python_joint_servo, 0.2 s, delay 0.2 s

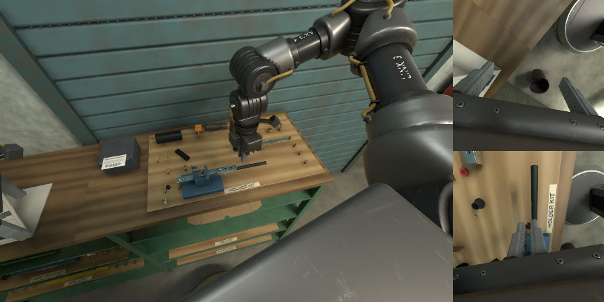R joints 110 37 -117 126 -70 5 -92, 434 -255 119, 0 -1 -100, -100 3 0, 9. L joints 126 40 -127 118 -67 18 -94, 469 303 191, 0 0 -100, -97 -23 0, 110. Torso joints 752. Base. Head -27 50. Camera 119 -34 594, 57 -29 -76, -45 -89 0
right.servo_j([1.922, 0.645, -2.039, 2.195, -1.216, 0.080, -1.612])
right.gripper.move(0.009)
left.servo_j([2.194, 0.697, -2.214, 2.061, -1.162, 0.313, -1.636])
left.gripper.move(0.110)
torso.move(0.752)
base.move(0.000, 0.000, 0.000)
head.move(-0.469, 0.871)

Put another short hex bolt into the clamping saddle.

right.servo_j([1.895, 0.528, -2.005, 2.190, -1.203, 0.074, -1.816])
right.gripper.move(0.000)
left.servo_j([2.193, 0.695, -2.214, 2.062, -1.161, 0.313, -1.634])
